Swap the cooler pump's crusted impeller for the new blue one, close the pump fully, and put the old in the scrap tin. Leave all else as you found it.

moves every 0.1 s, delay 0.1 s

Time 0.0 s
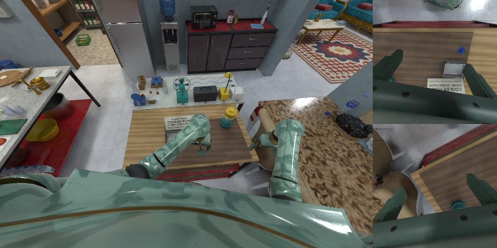C557 R600657311500600500401500514110e572611244 L513656314499600500401499515110e458608268 E508556

hold
Le497499504
Le491498511
Le488497514
L499499500
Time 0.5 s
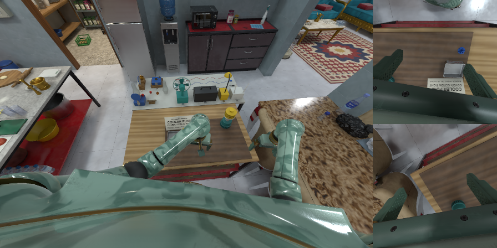C557 R600657311500600500401500514110e572611244 L513656314499600500401499515110e456607270 E508556

hold
R500499499
hold
hold
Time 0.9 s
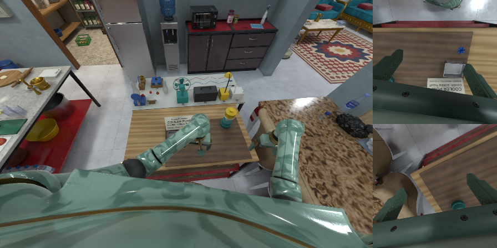C557 R600657311500600500401500514110e572611244 L512656314499600500401499515110e455607272 E508556

hold
B501497500
B504491500
B508482499
B511474498
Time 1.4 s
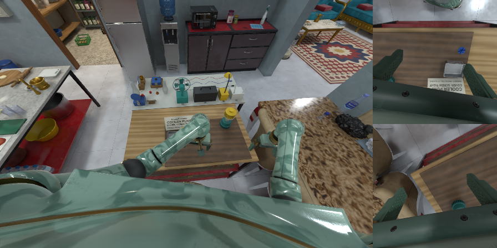C557 R600657311500600500401500514110e574611245 L513656314499600500401499515110e456607273 E508556

B514466498
B517458498
B520452498
B522447498
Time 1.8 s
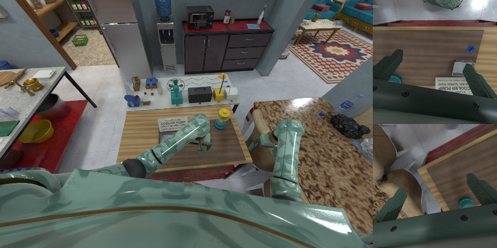C557 R600657311500600500401500514110e573611244 L513656314499600500401499515110e455607272 E508556

L501500500 B524443497
B525441497
B527438497
B527438497
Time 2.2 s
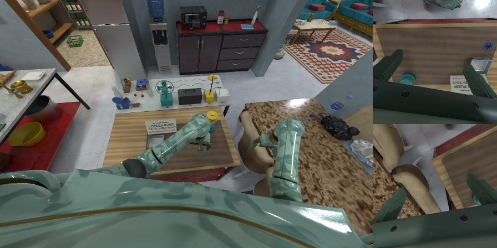C557 R600657311500600500401500514110e572611244 L513656314499600500401499515110e455607272 E508556

B526438497
B525440497
B524443497
B522447497
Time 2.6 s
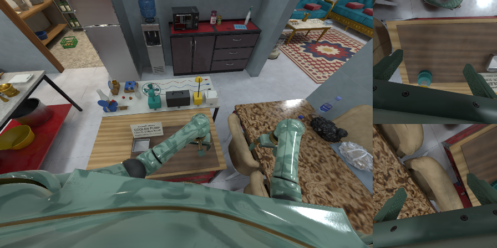C557 R600657311500600500401500514110e575611245 L512656314499600500401499515110e458607273 E508556

B520452498
B517458498
B514466498
B511474499
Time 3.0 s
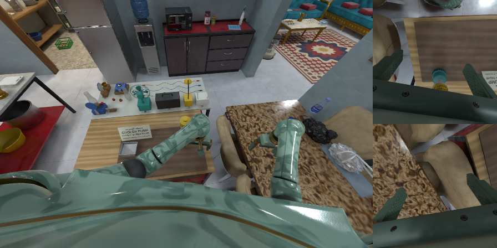C557 R600657311500600500401500514110e571611244 L512656314499600500401499515110e454607272 E508556

B508482499
B504490500
hold
hold
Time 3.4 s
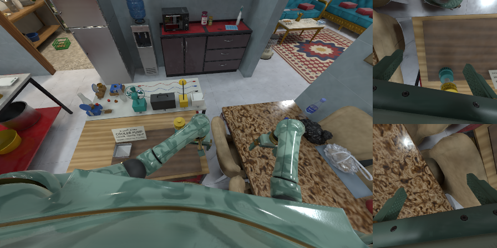C557 R600657311500600500401500514110e571611244 L512656314499600500401499515110e454607272 E508556

R498499499
hold
hold
hold
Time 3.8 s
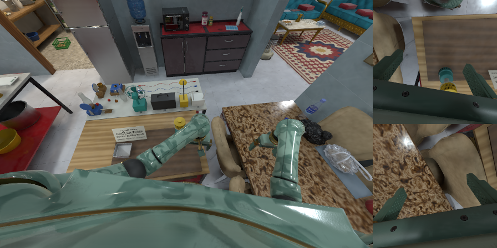C557 R600657311500600500401500514110e572611245 L513656314499600500401499515110e455607272 E508556

hold
hold
E502498
E518481
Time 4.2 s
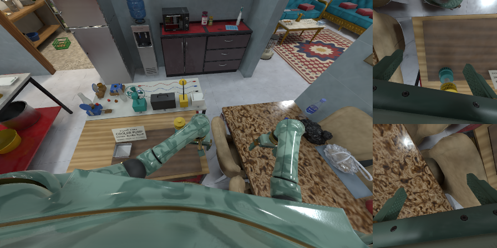C557 R600657311500600500401500514110e572611244 L512656314499600500401499515110e455607272 E508556

E545452
E574422
E590405
E586410
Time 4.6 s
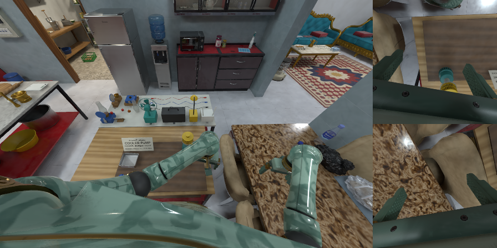C548 R611660293500600500404500529110e573614231 L525659309499600500404499529110e461610276 E516547

E562435
hold
hold
hold
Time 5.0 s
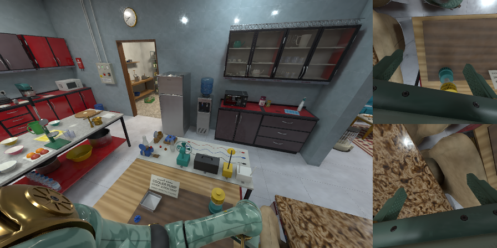C530 R625667254500600500417500556110e570621206 L547666296499600501417499556110e477617283 E534529

hold
hold
hold
L500490506500505500460
L500479513500510500460
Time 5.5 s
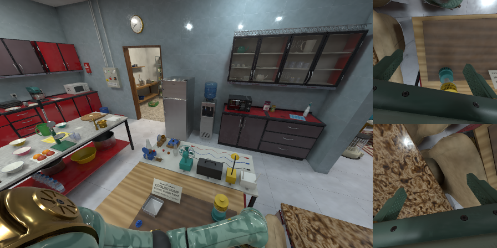C529 R625668252500600500418500557110e570622205 L549667295499600501418499558110e478618283 E535528

L500468521500515500460
L501459527500519500484
L501453531500523500500
L501449534500525500500e509479537
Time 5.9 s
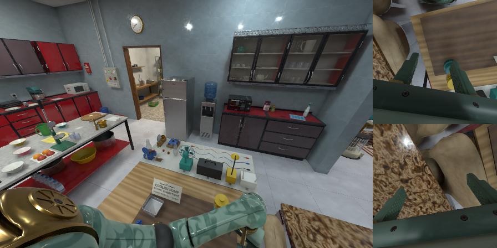C529 R625668252500600500418500557110e570622205 L549654303500600501432499573058e481615287 E535528

L501447535500526500500e502466561
L500446536500526500500e497453571
L499446535500525500500e496445566
L500446535500525500500e496440556
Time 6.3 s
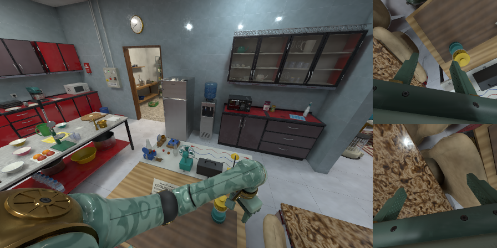C529 R625668252500600500418500557110e570622205 L550632318500600501465499594058e482602309 E535528

L500446534499525500500e497438545
L500446533499525500500e498439535
L500446534500525500500e500441526
L500447535500525500500e501444518
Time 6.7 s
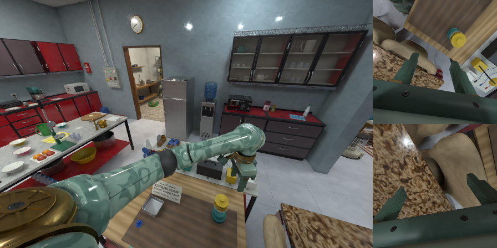C529 R625668252500600500418500557110e570622205 L550609333500600500502500600058e481576329 E535528

L501447535500525500500e503446511
L501448533500525500500e507452504
L501453529501522499500e507460500
L500460525501519499500e509467498
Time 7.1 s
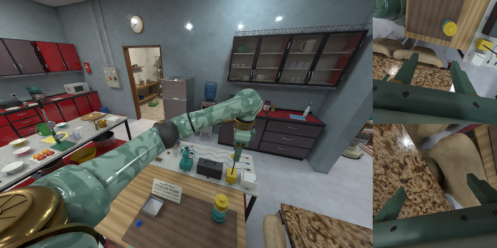C529 R625667252500600500418500557110e570622205 L551586348500600500538501593058e483553334 E535528

L500471518500515500500e508475495
L500479513501510500500e507480496
L500489507501505500500
hold
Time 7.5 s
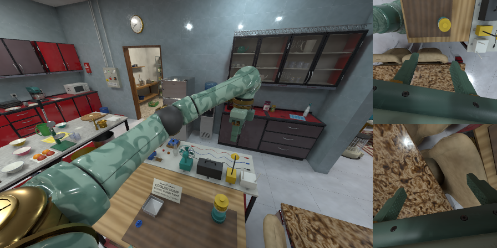C529 R625668252500600500418500557110e570622205 L551573357500600500558500582058e487541333 E535528

hold
hold
R497499510499495499488
R493498522499489498500
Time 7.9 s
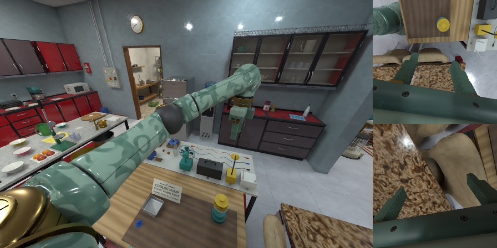C529 R625668253500600500418501557110e570622205 L551572357500600500559500581058e487541333 E535528

R489495535498482496500
R486493546498476494500
R482490554497470492500
R479487559496467491500
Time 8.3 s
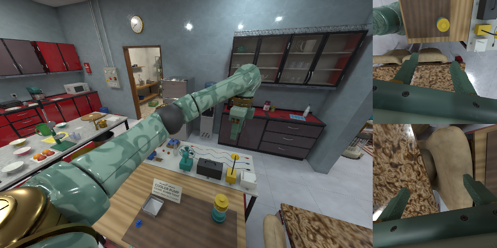C529 R620666269508600497405508530098e572620211 L551572357500600500559500581058e487541333 E535528

R477483560496466489500
R476480560496465488500
R474477558496465486500
R472474556496465485500
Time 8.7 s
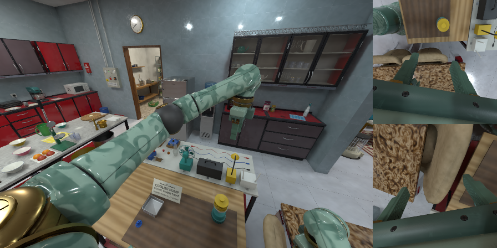C529 R611658295526597499406525478098e574614225 L551572357500600500559500581058e487541332 E535528

R470471554495465483500
R469469553495465481500
R466467551495465479500
R464465548495465477500
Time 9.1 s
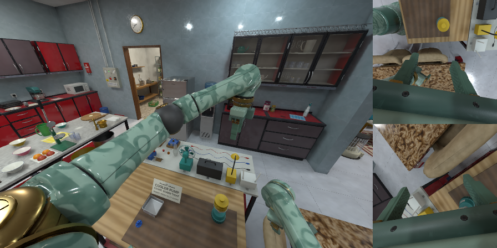C529 R598646318549586510439543433098e573606239 L551572357500600500559500581058e487541332 E535528

R461463544494466475500e493480525
R459461541494467473500
R456460538494467470500
R452460535495468467500
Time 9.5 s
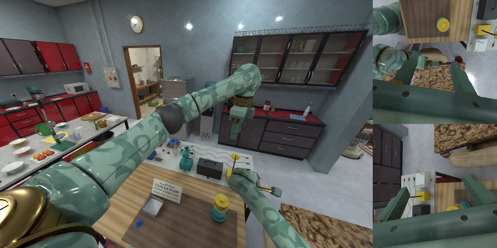C529 R584631335567568529489548413098e569597250 L551572357500600500559500581058e487540332 E535528

R448461530496469465500
R446461526496471463500
R449466519497475464500
R454472513498479467500
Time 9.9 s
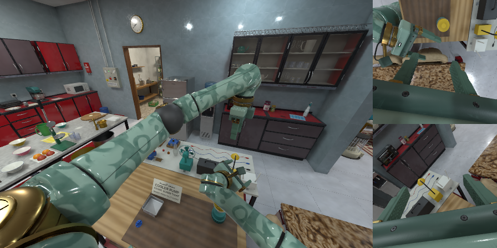C529 R560612351574529561556525421098e562590258 L551572357500600500559500581058e487540332 E535528

R464480508500485474500
R475487504500490482500e494491505
R488494501500495491500
R497498500
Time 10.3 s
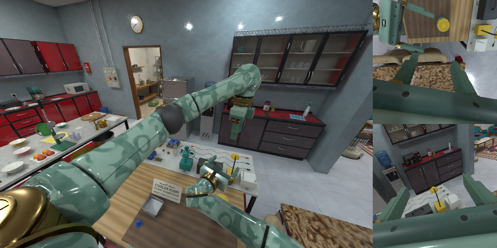C529 R546605354566506575575500434098e558586261 L551572357500600500559500581058e487541332 E535528

hold
hold
R500501499
R500503499e501504500 L499503500e499501500
R500507499e501508500 L500507500e498504501
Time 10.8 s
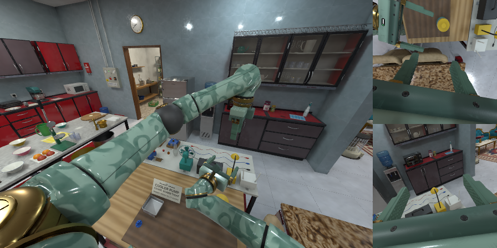C529 R546605354566505575575500434098e557586261 L551572357500600500559500581058e487541332 E535528

R500511500e501512500 L500511500e498507501
R500514500e500515500 L500514499e498511501
R499518500e500518500 L500518499e499516501
R499521499e500521500 L500521499e499519501
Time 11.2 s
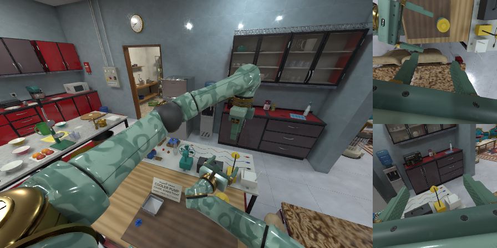C529 R546605354566505575575500434098e558586261 L551572357500600500559500581058e486539333 E535528

R500524499e500523500 L499524500e498521501
R500526500e499524499 L500526500e498522501
R500525500e499523500 L500524500e499522501
R500523499e500522500 L500522499e499521501
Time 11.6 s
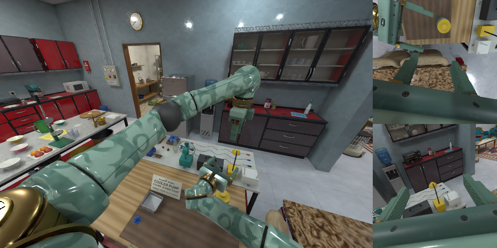C529 R546606354566505575575500434098e557586261 L551574357500600500559500581058e486538333 E535528

R500521499e501522500 L500521499e499521501
R499520499e501522500 L500521499e499520500
R500522500e500523500 L500522499e499522501
R500522500e501522500 L499521499e499521501
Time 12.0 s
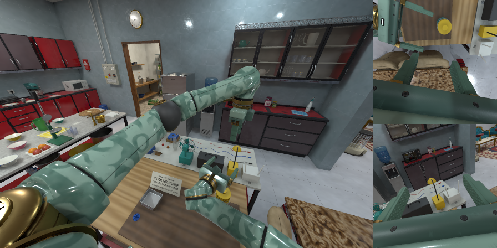C529 R545606354566505575575500434098e557586261 L551574357500600500559500581058e485538333 E535528

R500522500e501523500 L500521500e499521501
R500521499e501523500 L500521500e500521501
R500522499e500522500 L500523499e500522501
R500521499e500521500 L500522499e499521501
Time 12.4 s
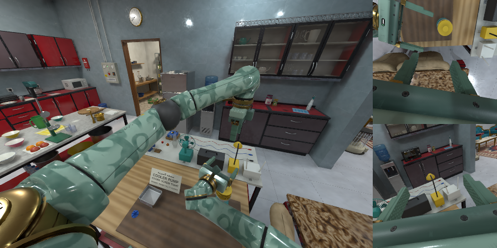C529 R545607353566505575575500434098e557586261 L550574357500600500559500581058e485538333 E535528

R499520500e500521500 L500520499e499520501
R499520500e501521501 L500519499e500519501
R500521500e502522501 L500521500e500521501
R500522499e502524500 L500522500e499522501
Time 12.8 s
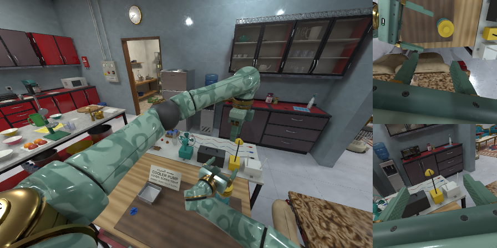C529 R545607353566505575575500434098e557586261 L550574356500600500559500581058e484537333 E535528

R500523499e501524500 L500523500e499522502
R500522499e501523500 L499522499e499522502
R500520500e502522501 L499520499e499520502
R500522500e501523501 L500522500e499521502
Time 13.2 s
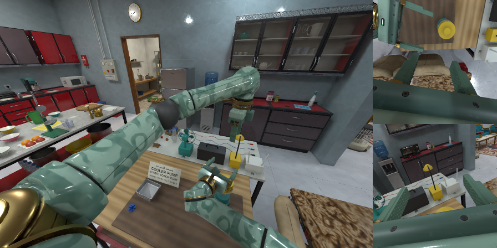C529 R545607352566505575575500434098e557587260 L550574356500600500559500581058e484537333 E535528

R500522500e502523501 L500522500e500521502
R500522499e502524501 L500522500e499522502
R500522499e502524500 L500522499e499522503
R500521499e502523501 L500520499e499520503
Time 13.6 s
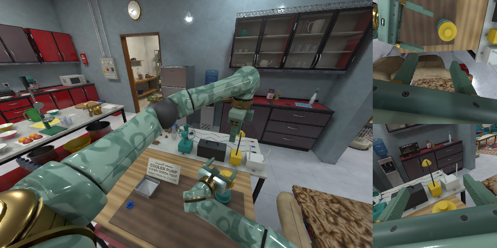C529 R544606352566505575575500434098e557588260 L549574355500600500559500581058e483538334 E535528

R500520500e502523501 L500520499e499520503
R500522500e502524501 L500522499e499521503
R500522500e502524501 L500522500e499521504
R500520499e503523501 L499520500e498520504
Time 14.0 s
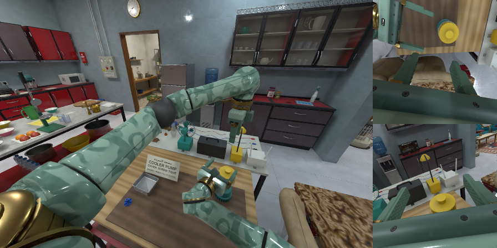C529 R543607351566505575575500434098e557588259 L549574354500600500559500581058e482536334 E535528

R500517499e503522502 L499518499e498518503
R499515499e504521502 L500515499e499515503
R499511500e503516502 L500510499e500511502
R500506500e502510501 L500506499
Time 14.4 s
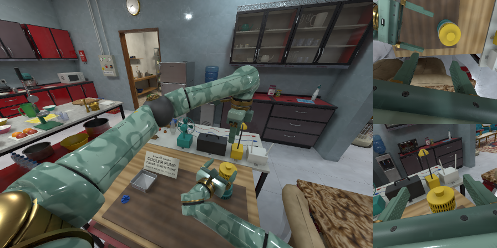C529 R543606349566505575575500434098e557589259 L548573352500600500559500581058e480536334 E535528

R500502499
hold
hold
hold
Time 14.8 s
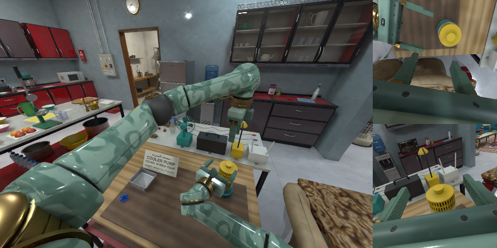C529 R542604349566505575575500434098e557588258 L547572352500600500559500581058e479534333 E535528

hold
hold
R499503500 L500503499
R500508500e501508501 L500508500e499504501
R500514500e503516501 L500514500e498510503
